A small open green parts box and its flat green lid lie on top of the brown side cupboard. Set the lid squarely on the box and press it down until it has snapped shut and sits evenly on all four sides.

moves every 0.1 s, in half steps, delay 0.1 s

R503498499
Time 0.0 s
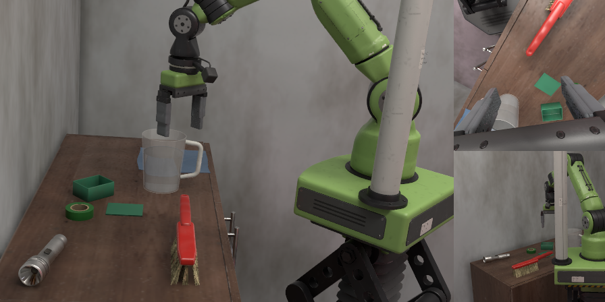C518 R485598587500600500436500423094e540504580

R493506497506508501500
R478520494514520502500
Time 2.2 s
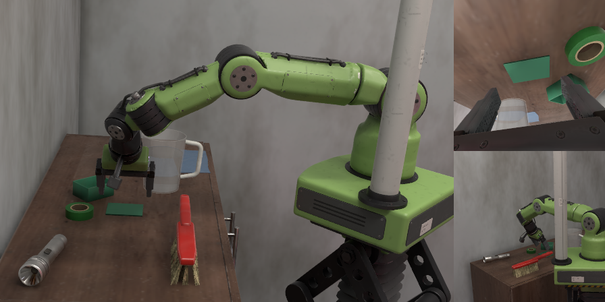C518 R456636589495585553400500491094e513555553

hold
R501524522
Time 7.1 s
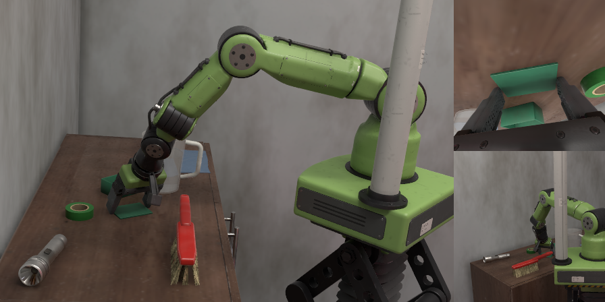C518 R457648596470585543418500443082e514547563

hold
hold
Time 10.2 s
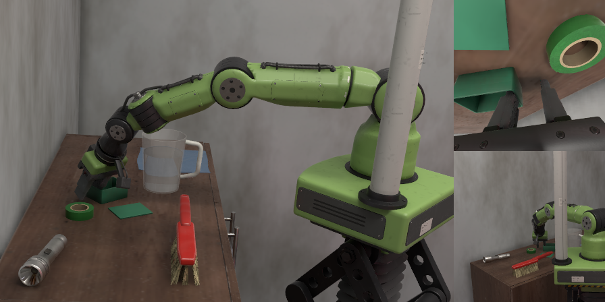C518 R431645603460585535434500424036e512565572

hold
hold
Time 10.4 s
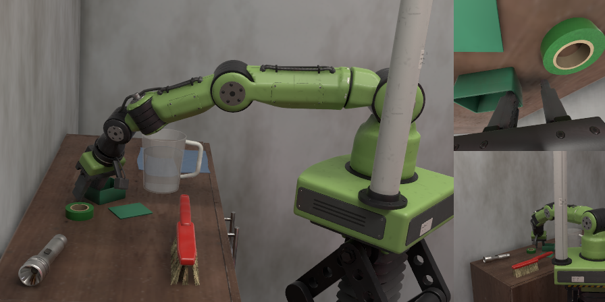C518 R431645602460585535435500424036e512566571

hold
R507474503499500502540
R515452505499500502540
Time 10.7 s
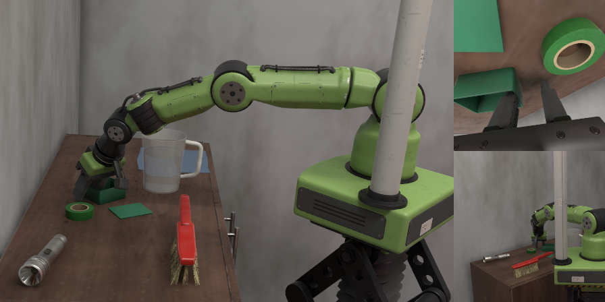C518 R431645602460585535435500424036e512566571

R530438501500504500540
R548448492500508500540
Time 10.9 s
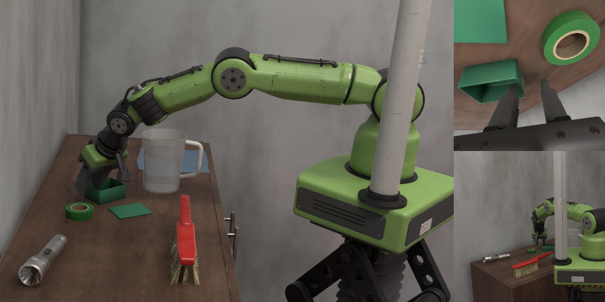C518 R432639603460585535434500425036e512559571

R567466478500512500540
R582488466500518500540e516432461
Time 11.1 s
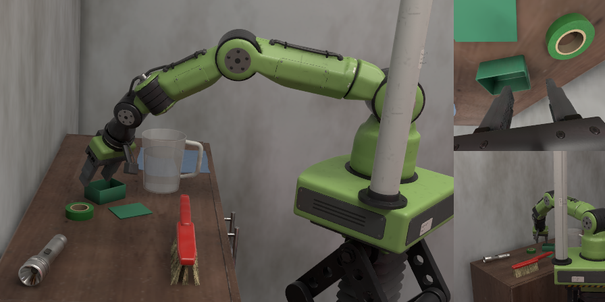C518 R438635601460585536432499427059e513550570

R589504460501522498528e517450455
R588510462501524498500e513466458
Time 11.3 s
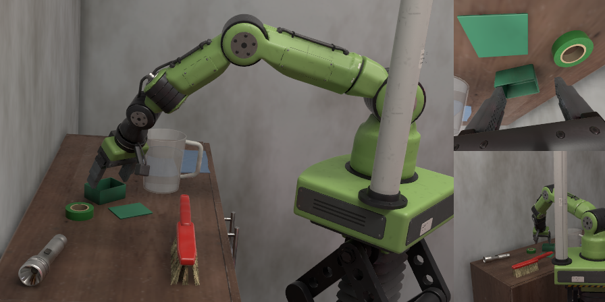C518 R446634597463585538427499431076e515542567

R574518468501522498500
R558520476500518500500
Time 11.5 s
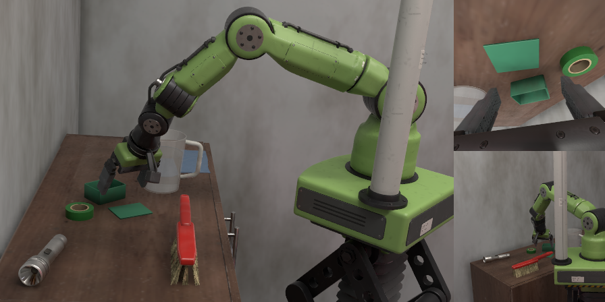C518 R453635594466585541423500436094e516538562

R533516487
R513504495500504500500
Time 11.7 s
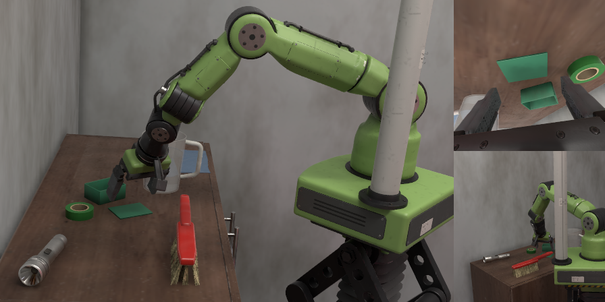C518 R460638591469585543419500442094e517537560

hold
hold
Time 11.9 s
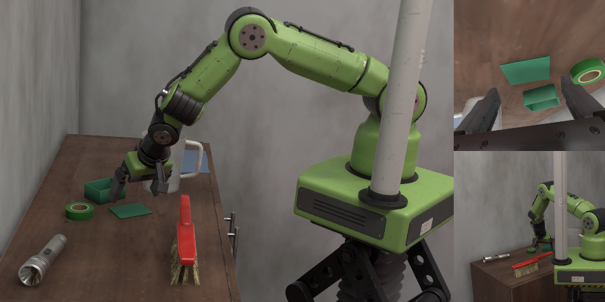C518 R460639591469585544418500443094e517537559

R493518515
R487538527
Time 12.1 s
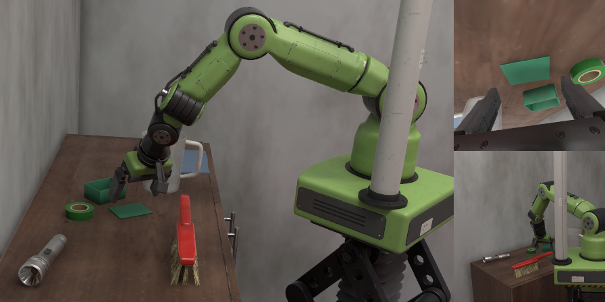C518 R460639591469585544418500443094e517537559

R486544529498502499500
R492532518
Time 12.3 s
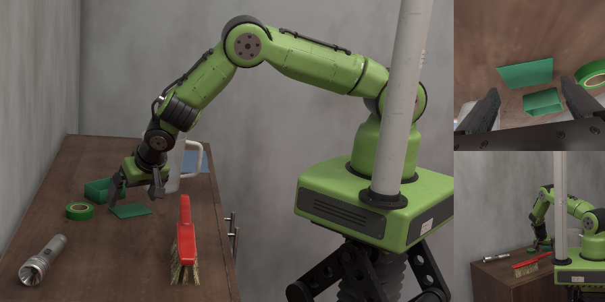C518 R458644595470585544418500443094e515542561

R498520510500500500500
R501512503
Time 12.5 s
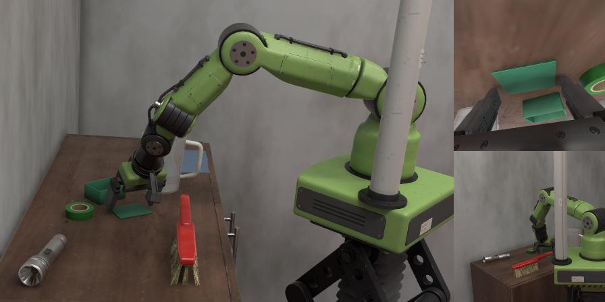C518 R457647596470585543418500443094e514546562

R502506501
R503502499
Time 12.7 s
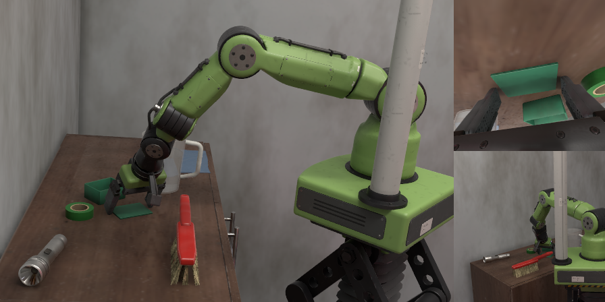C518 R457648596470585543418500443094e514547563

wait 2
R503502499500500500460
R503502499500500500460
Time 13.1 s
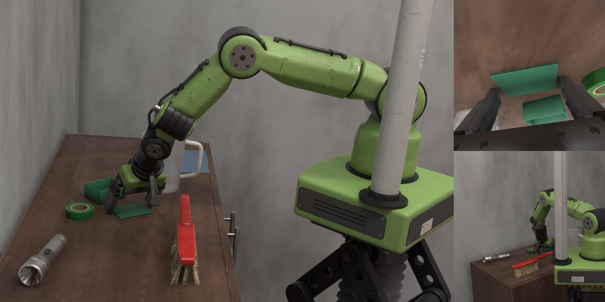C518 R457648596470585544418500443094e513548562

R503502499500500500460
hold
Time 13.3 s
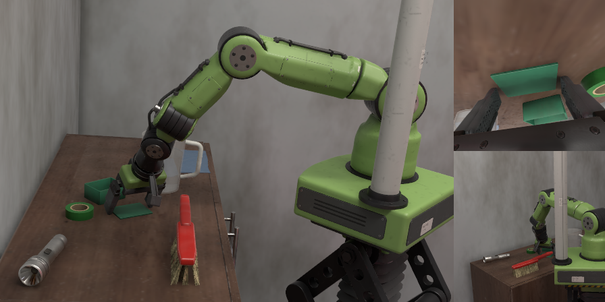C518 R457648596470585544418500443087e513548562

R502502501500500500460
R502502501498500499490
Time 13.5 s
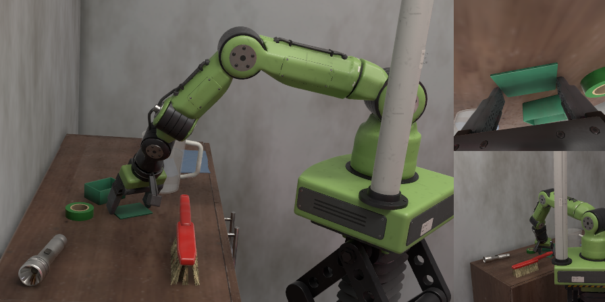C518 R457648596470585544418500443082e513548562

R502492501500500500490
R502474501500498500490
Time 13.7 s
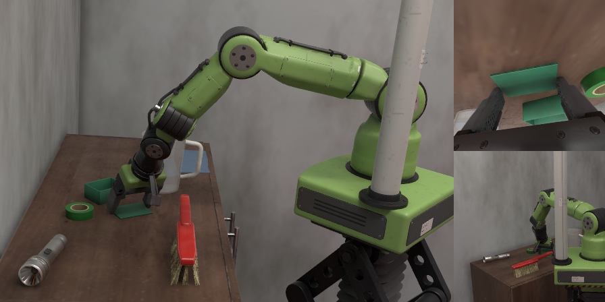C518 R457648596470585543418500443082e513548562

R497446505500496500500
R493420510500492500500
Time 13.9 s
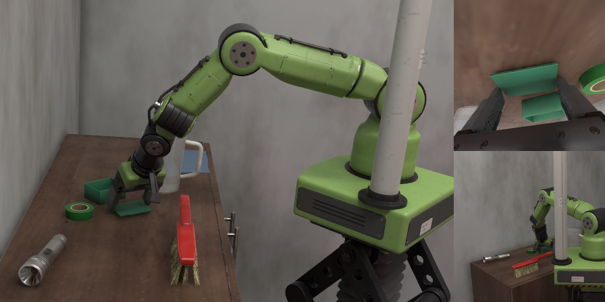C518 R457645596470585543418500442082e514546562

R480420524500488500500
R459438540500484500500
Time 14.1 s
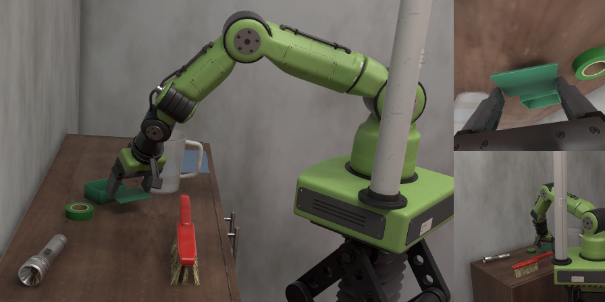C518 R456637598468585542420500440082e515540563

R443466555500484500500
R436488563500484500500
